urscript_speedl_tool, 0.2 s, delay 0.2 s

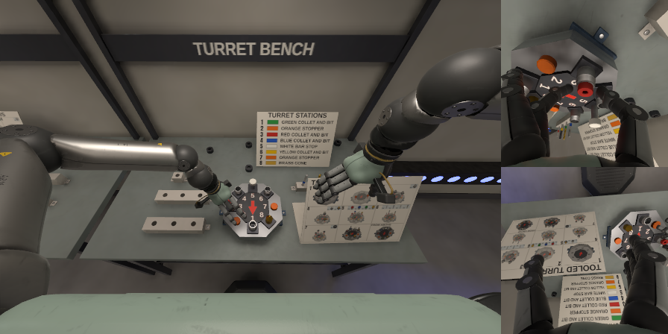R 263 397 240, 0 100 0, -100 0 0, 126, tips 0 -75 145, 23 74 147, 0 74 147, -23 74 147. L -86 631 340, 29 95 14, -48 2 88, 36, tips 0 28 144, 23 -93 137, 0 -25 146, -23 -93 136. Base. Head 0 50. Camera 752, 0 77 64, 100 0 0

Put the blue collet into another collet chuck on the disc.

speedl(in_tool([0.001, -0.002, 0.000, 0.00, 0.00, 0.00]), a=5) # right
rq_move(0) # right
set_thumb([0.000, 0.000, 0.000]) # right
set_index([0.000, 0.000, 0.000]) # right
set_middle([0.000, 0.000, 0.000]) # right
set_ring([0.000, 0.000, 0.000]) # right
speedl(in_tool([0.070, 0.092, -0.135, 0.00, 0.00, 0.00]), a=5) # left
rq_move(183) # left
set_thumb([0.000, 0.000, 0.000]) # left
set_index([0.000, -0.002, -0.005]) # left
set_middle([0.000, 0.000, 0.000]) # left
set_ring([0.000, -0.004, -0.006]) # left
set_base([0.000, 0.000, 0.00])
set_head([0.00, 0.00])
